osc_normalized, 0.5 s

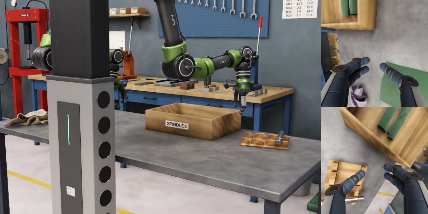R 510 -350 144, 31 23 -92, 70 60 38, 42, tips 0 -30 146, 12 29 146, -12 29 147. L 315 195 135, 48 0 -88, -88 0 -48, 23, tips 0 20 146, 12 -19 147, -12 -20 146. Base. Camera -1127 -1137 458, 79 59 -17, 60 -80 0

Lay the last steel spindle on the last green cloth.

[0.001, -0.339, -0.057, -0.119, 0.099, 0.456, 0.33, 0.000, 0.000, 0.000, 0.000, 0.000, 0.000, 0.000, 0.000, 0.000, 0.000, 0.000, 0.000, 0.000, 0.000, 0.000, 0.63, 0.000, 0.000, 0.000, 0.000, 0.000, 0.000, 0.000, 0.000, 0.000, 0.000, 0.000, 0.000]
